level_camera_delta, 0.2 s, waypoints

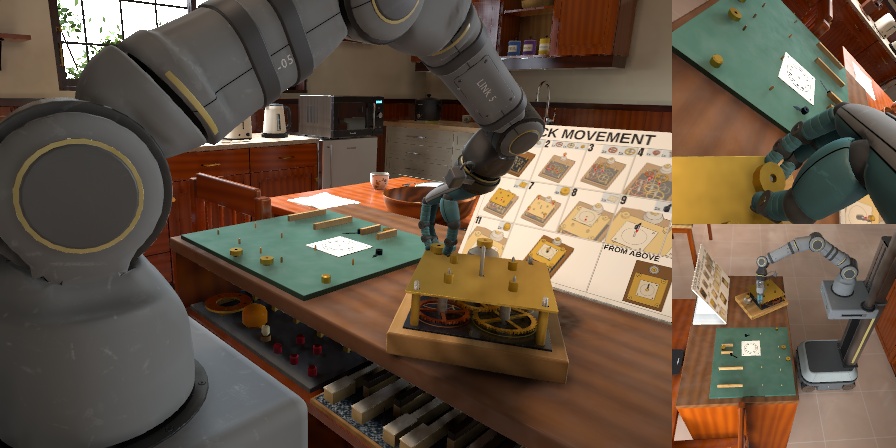R 160 225 724, 0 100 0, -46 0 89, 19, tips 12 19 105, 20 52 106, 6 51 106. Base. Camera 323, 0 26 97, 100 -1 0

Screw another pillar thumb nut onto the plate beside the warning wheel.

R501501499500503500481t504536485i497480492m499484491 B500500500
